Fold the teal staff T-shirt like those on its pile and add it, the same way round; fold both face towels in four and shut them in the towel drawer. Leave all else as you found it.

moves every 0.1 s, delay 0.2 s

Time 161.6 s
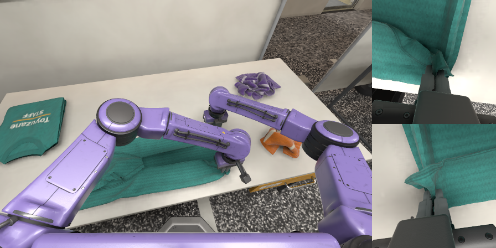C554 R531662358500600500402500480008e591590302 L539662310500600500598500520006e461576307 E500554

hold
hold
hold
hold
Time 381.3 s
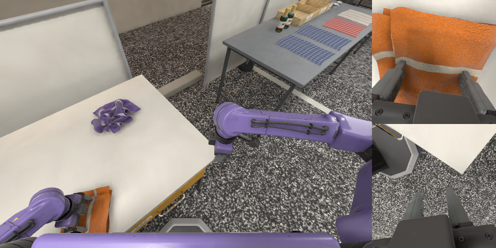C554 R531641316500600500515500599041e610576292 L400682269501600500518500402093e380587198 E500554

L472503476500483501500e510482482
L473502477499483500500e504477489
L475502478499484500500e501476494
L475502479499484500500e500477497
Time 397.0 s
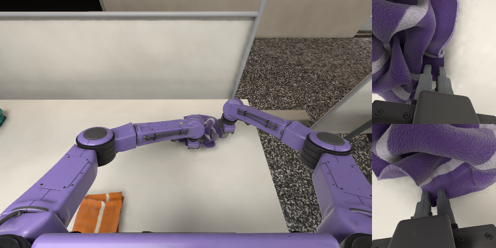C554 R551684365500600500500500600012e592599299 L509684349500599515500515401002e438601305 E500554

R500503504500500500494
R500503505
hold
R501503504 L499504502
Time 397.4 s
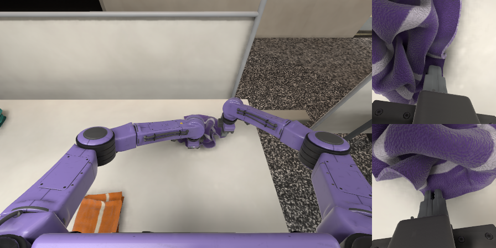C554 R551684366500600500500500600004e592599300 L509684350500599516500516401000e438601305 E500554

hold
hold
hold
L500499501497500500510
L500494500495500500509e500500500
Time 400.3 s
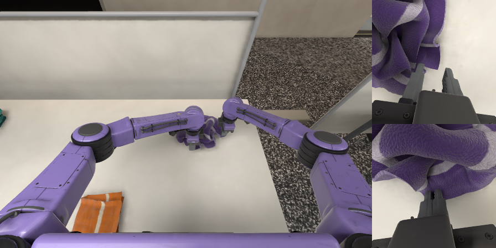C554 R551684367499600500500500600004e591599300 L508676345500600500500500400034e437598306 E500554

L501517490e500510496
L501515494e501510496
L500514497
L500511499
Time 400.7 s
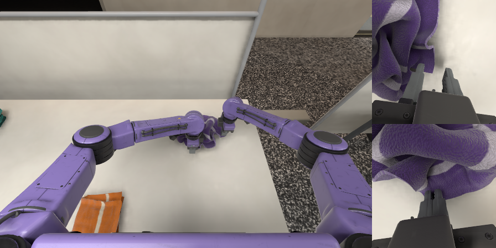C554 R551684367499600500500500600004e591599300 L508680342500600500500500400034e437600305 E500554

L500510500
L500508500
L500507500
L498504496
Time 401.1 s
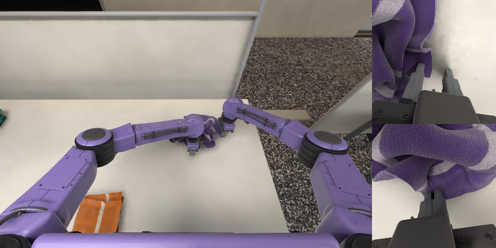C554 R551684367500600500500500600004e591598300 L508684341500600500500500400034e438602304 E500554

L496503491
L495503487
L494503485
L494503485e489503498
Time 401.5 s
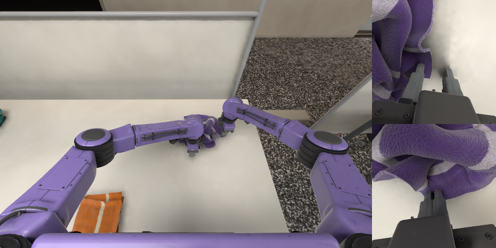C554 R551684367499600500500500600004e591598300 L508684340500600501500501400034e437602304 E500554

L493503485
L493503484
L493502484
L493502484
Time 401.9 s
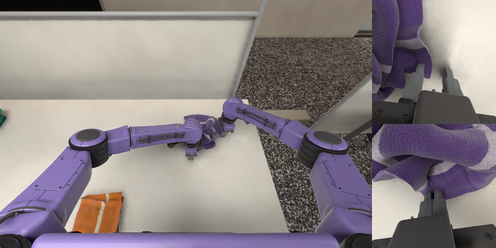C554 R551684367499600500500500600004e591599300 L506684336500600501500501400034e433603304 E500554

L493503484
L493503485
L494503484e490503497
L493503484
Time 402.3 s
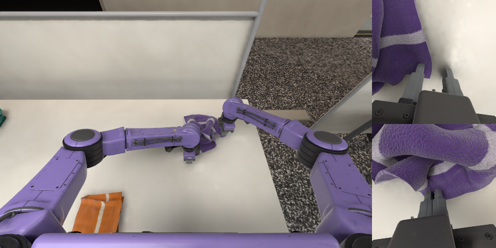C554 R551684367499600500500500600004e591599300 L504685331500600501500501400034e430602304 E500554

L493503484
L493502484
L493502485
hold
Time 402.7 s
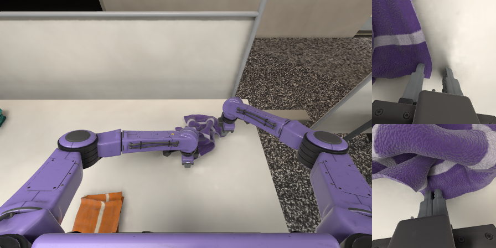C554 R551684367499600500500500600004e591599300 L502684326500600501500501400034e426603303 E500554

L497503493
hold
hold
hold
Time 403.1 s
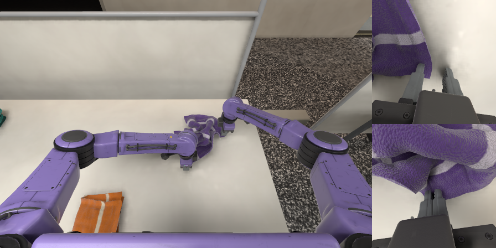C554 R551684367500600500500500600004e591599300 L501684323500600501500501400034e424602303 E500554

hold
L500497500
L500493501
L500490502
L500489503e498497501
L500491505
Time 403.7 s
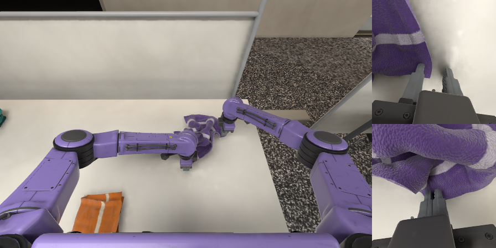C554 R551684367500600500500500600004e591598300 L501684323500600501500501400034e424602303 E500554

L500494507
L500497510
L501498512
L502499515
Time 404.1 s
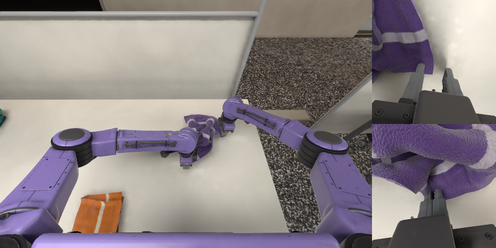C554 R551684367500600500500500600004e591598300 L501681324500600500500500400034e423601303 E500554

L502499516
L501499513
hold
hold
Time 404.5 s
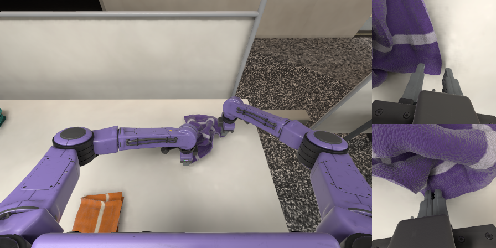C554 R551684367500600500500500600004e591598300 L501680328500600500500500400034e425600304 E500554

hold
hold
L501504501
L501508501
L501510501
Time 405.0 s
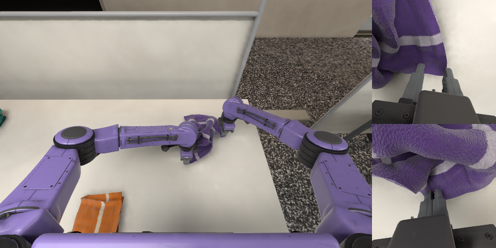C554 R551684367500600500500500600004e591598300 L501680330500600500500500400034e425600304 E500554

L501511501e503508497
L501511501
L501511501
hold
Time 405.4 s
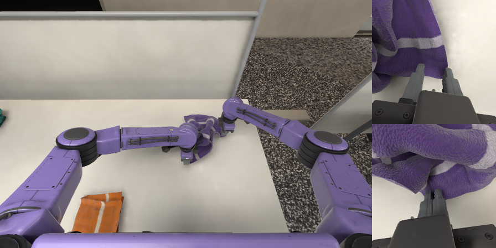C554 R551684367499600500500500600004e591598300 L502683330500600500500500400034e426601304 E500554

L501505500500500500497
L500503500500500500496
hold
L500503500499500500503
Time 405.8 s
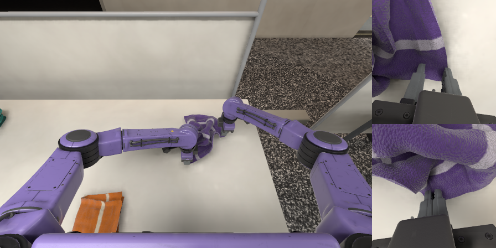C554 R551684367500600500500500600004e591599300 L502684330500600500500500400030e427602303 E500554

hold
hold
hold
hold
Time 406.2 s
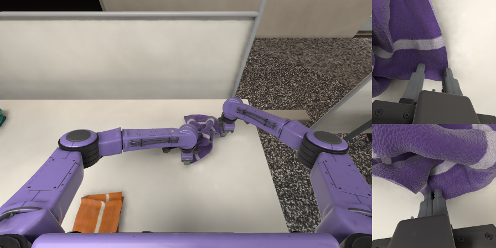C554 R551684367500600500500500600004e591599300 L502684330500600500500500400033e427602303 E500554

L500503501500500500497
L500503502500500500494
hold
L500503503500500500497
hold
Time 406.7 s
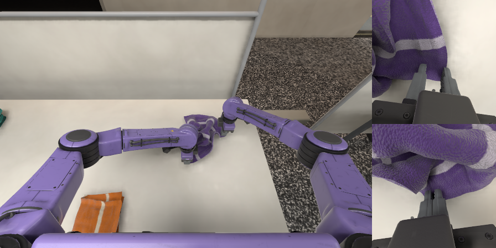C554 R551684367500600500500500600004e591599300 L502684330500600500500500400027e427602303 E500554

L500503503500500500496
L500503504
L500503504499500500497
hold
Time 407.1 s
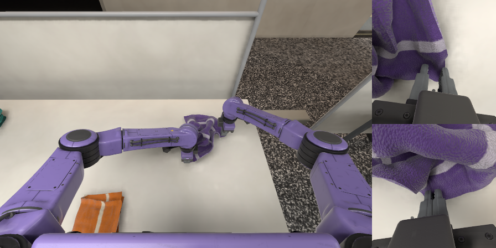C554 R551684367500600500500500600004e591599300 L502684331500600500500500400021e427602304 E500554

L499503503500500500497
L499503503
L499503503500500500497
L499503504
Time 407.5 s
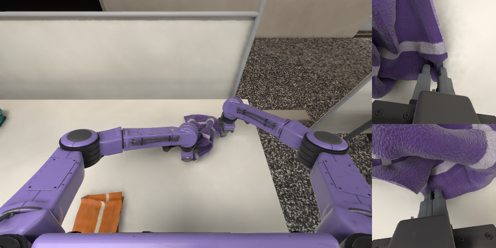C554 R551684367499600500500500600004e591599300 L502684332500600500500500400015e428602304 E500554

L500503504500500501494
L500503505500500501494
L500503505
hold
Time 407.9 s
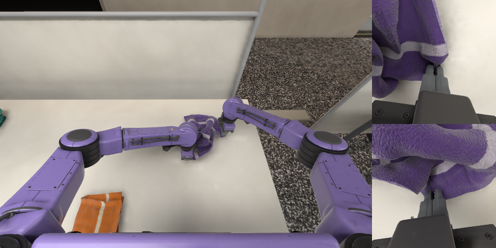C554 R551684367499600500500500600004e591599300 L502684332500600500500500400004e428602304 E500554

hold
hold
hold
R500498498 L498499501
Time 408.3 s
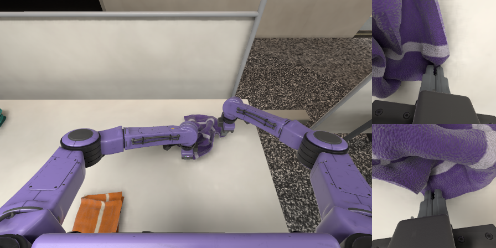C554 R551684367499600500500500600004e591599300 L502684333500600500500500400004e429602304 E500554

R500493496 L497494501
R500488493 L495489500e491496500
R500484492 L494484499e490495500
R499481490 L494481498500499500495
R499479489e514493495 L493480498
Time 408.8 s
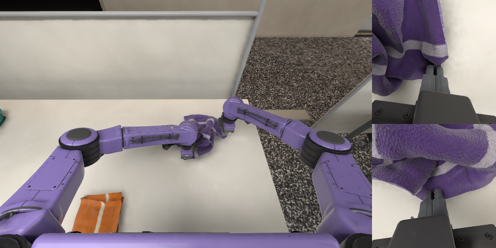C554 R551682365500600500500500600004e594597298 L501682333500600500500500400004e426601303 E500554

R498479488 L493479498
R499478488 L492478498
R499477487 L491477497
R499475485 L490475496
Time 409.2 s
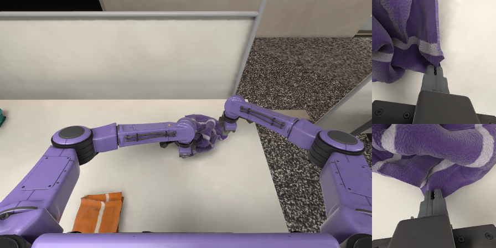C554 R551677362500600500500500600004e597595298 L499677333500600500501500400002e424599304 E500554

R498474483 L487474496e482487499
R497472482 L486472496e481487498
R497470480 L484470496
R496468479e515488492 L484469496
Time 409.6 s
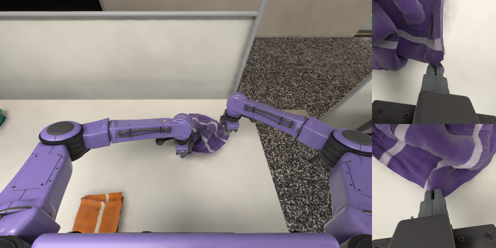C554 R550669358500600500500500600004e602591296 L496670331500600500501500400002e420594304 E500554

R496467478 L483467495
R496467477 L482466495
R496466476 L481466494e478480495
R496466475 L481466494e479482494
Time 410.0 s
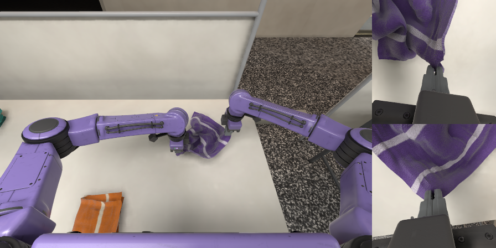C554 R549660352500600500500500600004e607587293 L491660330500600500501500400002e413589304 E500554

R496465475 L482466493e479483493
R496465475 L482466493
R496466475 L483465493
R496467476 L484466493
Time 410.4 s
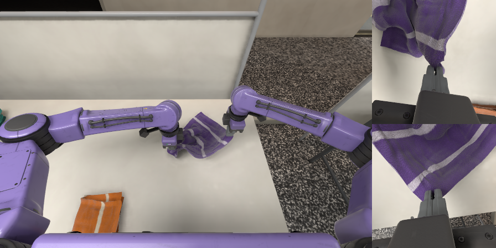C554 R548649344499600501500499600004e612582290 L486650328500600500501500400002e407583302 E500554

R495467476 L486466492
R496467476 L486466491e485482492
R495466476 L486466490e484484491
R495465475 L486465489
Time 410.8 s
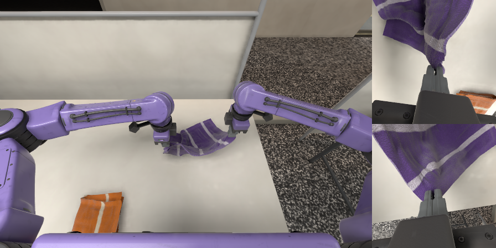C554 R546639337500600501500499600004e615576288 L480639326500600500501500400002e401576300 E500554

R495464475e506485493 L486465488
R495464475e504484494 L486464487
R495465475e504484494 L487465486
R495466475e502483495 L488466485
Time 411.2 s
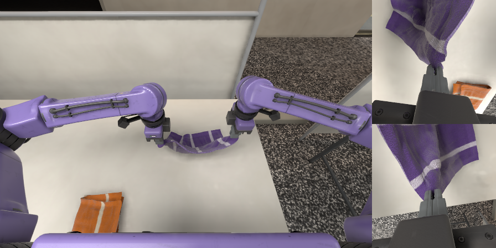C554 R545627328499600501500499600004e618570285 L476627323500600500501500400002e395569296 E500554

R496467475e503484494 L489467485
R497469475e502485494 L490469485
R497471476 L493471484
R498474476 L495474484
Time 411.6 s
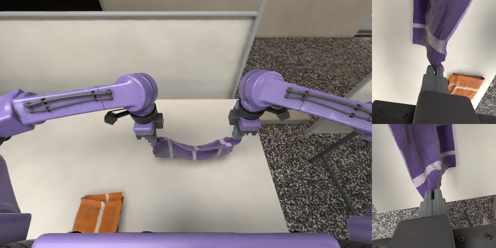C554 R543617322500600500500500600004e618566284 L472617319500600500501500400002e392565293 E500554

R499476477 L497476483
R500478478 L498478483
R500480479 L499480482
R500481479 L500481481
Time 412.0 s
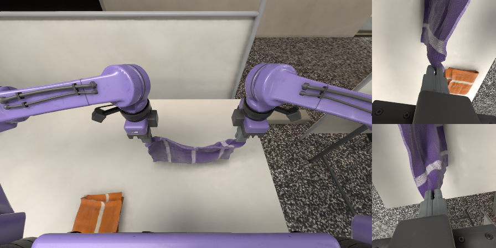C554 R543609314500600500500500600004e620562281 L470609314500600500501500400002e390560290 E500554

R500483479 L500483480
R500484480 L500484479e497493495
R500486480 L500486479e497493495
R500488482 L500487479
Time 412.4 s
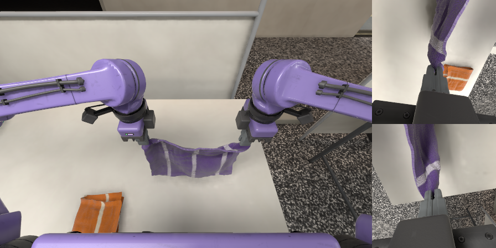C554 R543603308500600500500500600004e621558278 L470603308500600500501500400002e389555288 E500554

R500491487 L500491485
R500495492
hold
hold
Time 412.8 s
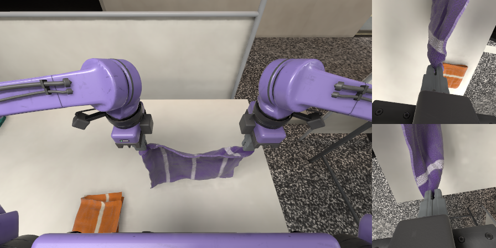C554 R543599302500600500500500600004e622556276 L470599302500600500501500400002e388553286 E500554

L500500500
hold
hold
hold
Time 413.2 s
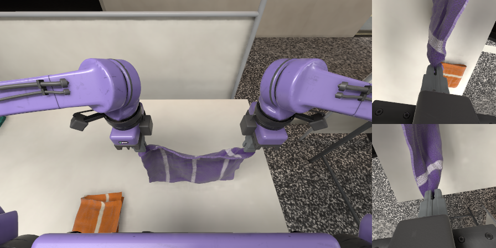C554 R543598301500600500500500600004e622556276 L470598301500600500501500400002e388553286 E500554

hold
L500499499
hold
hold
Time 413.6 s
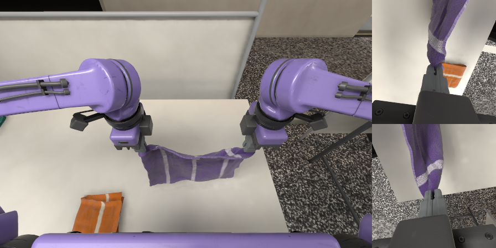C554 R543598301500600500500500600004e622556276 L470598301500600500501500400002e388553286 E500554

hold
hold
hold
hold
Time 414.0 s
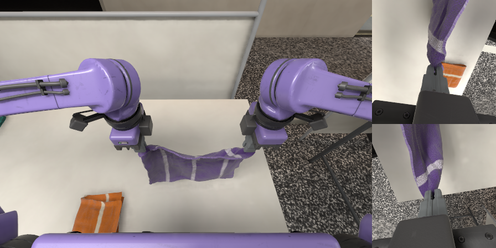C554 R543598301500600500500500600004e622556276 L470598301500600500501500400002e388552286 E500554

hold
hold
hold
hold
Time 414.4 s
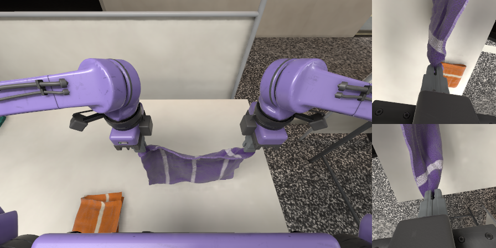C554 R543598301500600500500500600004e622556276 L470598301500600500501500400002e388552286 E500554

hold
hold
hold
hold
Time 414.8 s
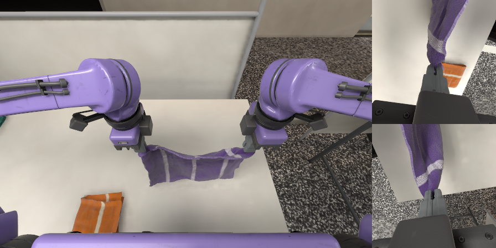C554 R543598301500600500500500600004e622556276 L470598301500600500501500400002e388552286 E500554

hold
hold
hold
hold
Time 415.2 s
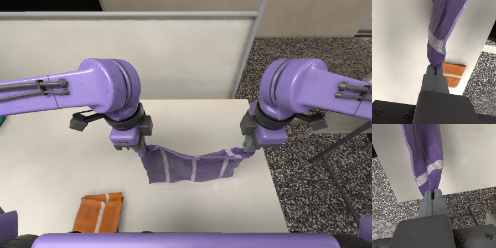C554 R543598301500600500500500600004e622556276 L470598301500600500501500400002e388552286 E500554

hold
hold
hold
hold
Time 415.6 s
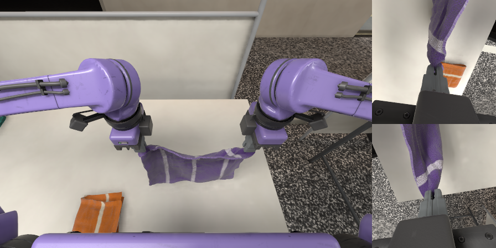C554 R543598301500600500500500600004e622556276 L470598301500600500501500400002e388552286 E500554

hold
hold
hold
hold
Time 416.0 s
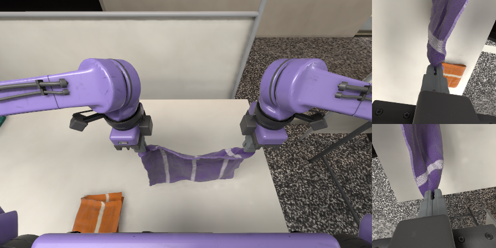C554 R543598301500600500500500600004e622556276 L470598301500600500501500400002e388552286 E500554

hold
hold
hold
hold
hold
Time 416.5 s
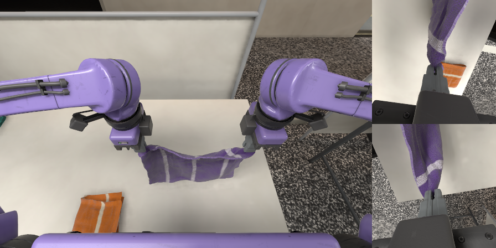C554 R543598301500600500500500600004e622556276 L470598301500600500501500400002e388552286 E500554

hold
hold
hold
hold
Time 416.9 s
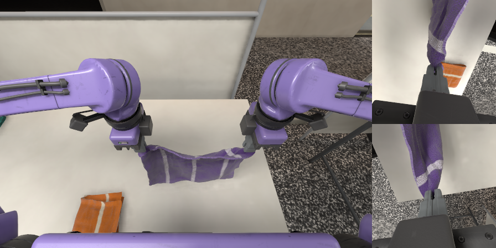C554 R543598301500600500500500600004e622556276 L470598301500600500501500400002e388552286 E500554

B499500500
B492500500
B479500500
B464500498
B451500496
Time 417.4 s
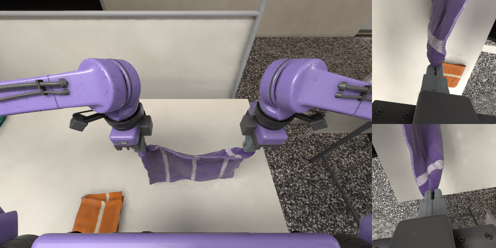C554 R543598301500600500500500600004e622555275 L470598300500600500501500400002e388552286 E500554

B442501495
B437501496
B436501498
B438500500
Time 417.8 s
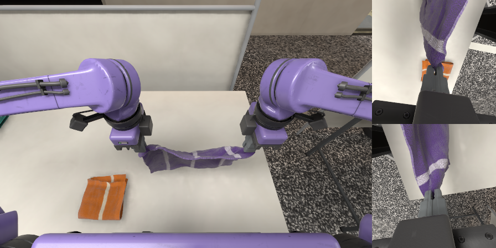C554 R543598301500600500500500600004e622556280 L470598301500600500501500400002e388553289 E500554

B444500500
B453500500
B465500499
B480500499
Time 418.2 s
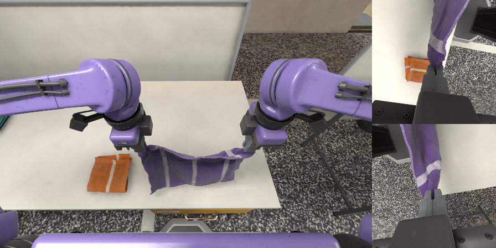C554 R543598301500600500500500600004e622556279 L470598301500600500501500400002e388553289 E500554

hold
hold
hold
hold
